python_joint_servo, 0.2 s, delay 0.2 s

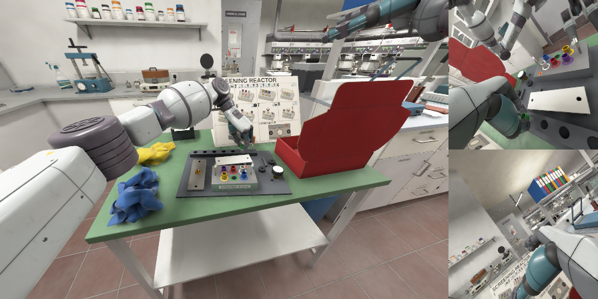R joints 80 60 8 134 -132 81 -77, 650 -363 452, 78 57 -26, 62 -75 24, 119, tips 21 -14 152, 30 130 154, 6 130 155. L joints 125 2 -82 49 125 -88 -99, 817 -208 60, 10 -21 -97, 80 59 -5, 2, tips 21 -41 153, 25 -73 155, 9 -54 87. Torso joints 283. Camera 265 -17 403, 83 -16 -54, -19 -98 0
right.servo_j([1.400, 1.047, 0.141, 2.338, -2.305, 1.412, -1.335])
right.gripper.move(0.119)
right.move_thumb(0.021, -0.014, 0.152)
right.move_index(0.030, 0.130, 0.154)
right.move_middle(0.006, 0.130, 0.155)
left.servo_j([2.181, 0.028, -1.426, 0.860, 2.177, -1.536, -1.729])
left.gripper.move(0.002)
left.move_thumb(0.021, -0.041, 0.153)
left.move_index(0.025, -0.073, 0.155)
left.move_middle(0.009, -0.054, 0.087)
torso.move(0.283)

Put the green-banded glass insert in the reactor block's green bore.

right.servo_j([1.393, 1.046, 0.145, 2.340, -2.306, 1.411, -1.336])
left.servo_j([2.201, 0.030, -1.435, 0.864, 2.197, -1.539, -1.720])
left.gripper.move(0.000)
left.move_thumb(0.023, -0.053, 0.150)
left.move_index(0.026, -0.062, 0.152)
left.move_middle(0.009, -0.054, 0.081)
torso.move(0.284)
